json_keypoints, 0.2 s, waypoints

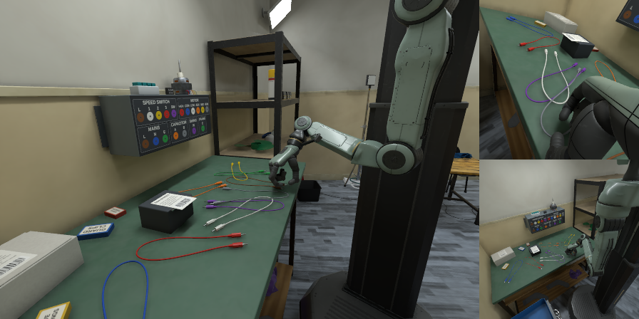R 186 -322 830, 12 23 -97, 87 -49 -1, 12, tips 22 34 129, 23 78 131, 8 53 89, -14 48 79. Base. Camera 868 90 1173, -69 -67 -28, -69 73 -3
{"arm": {"points": [171.6, -348.8, 945.5, 172.3, -313.7, 829.7, 200.2, -329.4, 829.5], "thumb": [22.0, 34.5, 128.9], "index": [23.2, 78.5, 130.7], "middle": [8.2, 52.7, 89.3], "ring": [-13.6, 48.5, 79.5]}, "base": [0.0, 0.0, 0.000]}

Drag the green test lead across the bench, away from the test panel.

{"arm": {"points": [174.0, -399.7, 957.5, 181.6, -360.0, 843.4, 202.0, -384.1, 840.8], "thumb": [21.9, 34.7, 128.9], "index": [23.1, 78.2, 130.6], "middle": [8.2, 52.7, 89.5], "ring": [-13.6, 48.6, 79.0]}, "base": [0.1, 0.0, 0.000]}
